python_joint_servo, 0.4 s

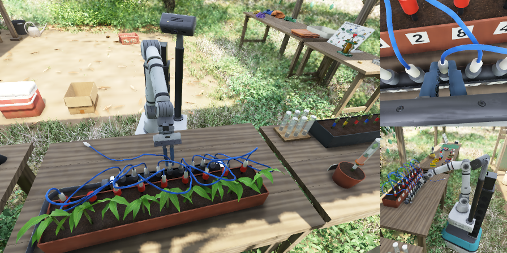R joints -17 1 115 -9 18 11, 590 155 88, 69 17 -70, 23 -97 0, 12. Torso joints 186. Base. Camera 1111 208 726, -77 3 -64, -2 100 6
arm.servo_j([-0.303, 0.019, 2.013, -0.151, 0.321, 0.190])
arm.gripper.move(0.012)
torso.move(0.186)
base.move(0.000, 0.000, 0.000)

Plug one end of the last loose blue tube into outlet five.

arm.servo_j([-0.304, 0.031, 2.020, -0.160, 0.313, 0.199])
arm.gripper.move(0.000)
